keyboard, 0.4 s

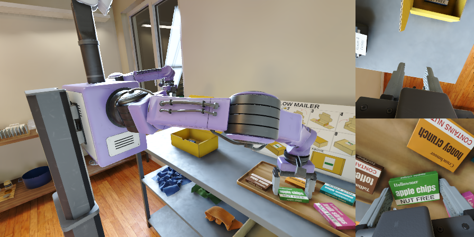R 367 444 510, -1 100 0, 97 1 -26, 91. L -58 223 1191, 4 100 -4, -77 0 -64, 38. Base. Camera 469, -2 27 96, 100 8 0

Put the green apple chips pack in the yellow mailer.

R> x6
